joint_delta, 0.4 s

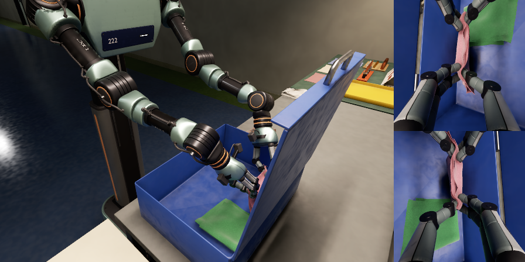R joints 43 -8 41 22 -55 -11, 726 -58 943, 45 43 -78, 87 0 50, 0, tips 0 -6 146, 12 5 148, -12 5 147. L joints 44 -9 40 20 -54 -10, 727 47 943, 45 -43 -78, -87 0 -50, 0, tips 0 9 146, 12 -5 146, -12 -4 147. Torso joints 852. Base. Camera 925 -527 1458, -56 64 -54, 75 66 0

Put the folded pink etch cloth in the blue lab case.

R459498546495494500501t500532478i500474485m500474485 L459499547499491496500t500467479i500523487m500525485 B500500500
